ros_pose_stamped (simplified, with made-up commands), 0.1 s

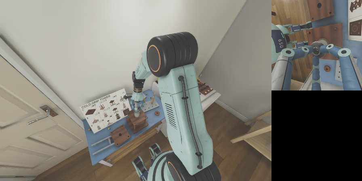R 349 -37 216, -33 24 -91, 67 -62 -41, 21, tips 0 -18 144, 17 8 143, -18 7 144. Base. Camera 44 167 811, 58 -37 -73, -54 -84 0
pose: {position: {x: 0.3491, y: -0.0372, z: 0.2156}, orientation: {x: -0.894, y: -0.398, z: 0.102, w: 0.182}}
gripper: {position: 0.0210}
thumb: {thumb_x: 0.0000, thumb_y: -0.0178, thumb_z: 0.1438}
index: {index_x: 0.0165, index_y: 0.0078, index_z: 0.1435}
middle: {middle_x: -0.0179, middle_y: 0.0075, middle_z: 0.1445}
base: {forward: 0.0000, left: 0.0000, turn_left: 0.000}

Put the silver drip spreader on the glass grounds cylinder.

pose: {position: {x: 0.3491, y: -0.0372, z: 0.2152}, orientation: {x: -0.894, y: -0.398, z: 0.102, w: 0.182}}
gripper: {position: 0.0223}
thumb: {thumb_x: 0.0000, thumb_y: -0.0172, thumb_z: 0.1437}
index: {index_x: 0.0182, index_y: 0.0086, index_z: 0.1446}
middle: {middle_x: -0.0185, middle_y: 0.0082, middle_z: 0.1448}
base: {forward: -0.0001, left: 0.0002, turn_left: 0.000}
